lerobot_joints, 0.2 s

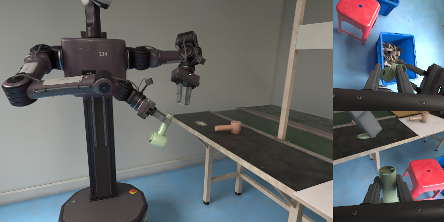R joints 69 10 -81 97 -36 -27 -105, 459 250 155, 32 77 -56, 94 -32 11, 28. L joints 71 96 -54 129 -68 8 -41, 448 317 230, 49 -27 -83, 9 -93 36, 28. Torso joints 633. Camera 1248 -7 406, -92 29 -25, 30 95 1
{"right_j1.pos": 68.5, "right_j2.pos": 10.1, "right_j3.pos": -81.1, "right_j4.pos": 97.2, "right_j5.pos": -35.8, "right_j6.pos": -27.0, "right_j7.pos": -105.1, "right_grip.pos": 26, "left_j1.pos": 71.2, "left_j2.pos": 95.6, "left_j3.pos": -53.6, "left_j4.pos": 128.7, "left_j5.pos": -68.5, "left_j6.pos": 8.3, "left_j7.pos": -40.5, "left_grip.pos": 25, "t1.pos": 633.3}

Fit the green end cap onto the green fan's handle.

{"right_j1.pos": 68.6, "right_j2.pos": 10.0, "right_j3.pos": -81.1, "right_j4.pos": 97.1, "right_j5.pos": -35.9, "right_j6.pos": -27.0, "right_j7.pos": -105.1, "right_grip.pos": 0, "left_j1.pos": 72.0, "left_j2.pos": 93.6, "left_j3.pos": -52.0, "left_j4.pos": 131.8, "left_j5.pos": -69.7, "left_j6.pos": 7.8, "left_j7.pos": -31.9, "left_grip.pos": 22, "t1.pos": 633.2}
